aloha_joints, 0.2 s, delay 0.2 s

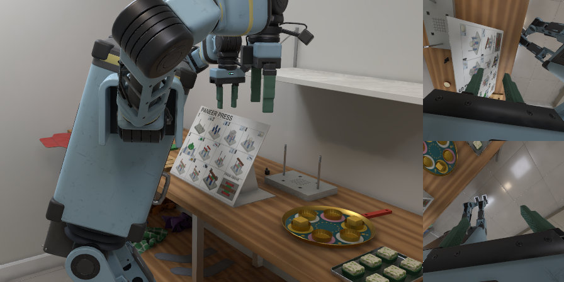R joints 16 121 40 121 -44 100 -133, 290 -321 441, 0 0 -100, 0 -100 0, 110. L joints 124 63 -75 135 117 -105 8, 302 258 330, 1 1 -100, -93 -37 -1, 42. Torso joints 469. Base. Camera 82 -1250 603, 11 96 -25, 99 -11 2
[2.170, 1.101, -1.301, 2.360, 2.035, -1.840, 0.148, 0.38, 0.276, 2.117, 0.691, 2.115, -0.769, 1.738, -2.314, 1.00, 0.469, 0.000, 0.000, 0.000]

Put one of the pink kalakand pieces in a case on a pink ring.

[2.171, 1.104, -1.300, 2.362, 2.036, -1.840, 0.147, 0.38, 0.278, 2.117, 0.692, 2.117, -0.768, 1.738, -2.313, 1.00, 0.469, -0.007, 0.066, 0.036]
